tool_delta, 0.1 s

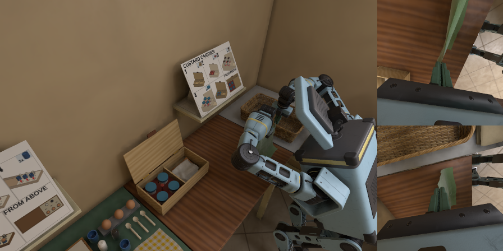R 543 928 1128, -4 100 4, 74 5 -67, 2. L 386 926 955, -4 100 4, 74 6 -67, 2. Base. Camera 1141, 0 65 76, 100 0 0

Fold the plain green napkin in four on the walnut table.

R500488509501500500498 L500489510501500500498 B500500500
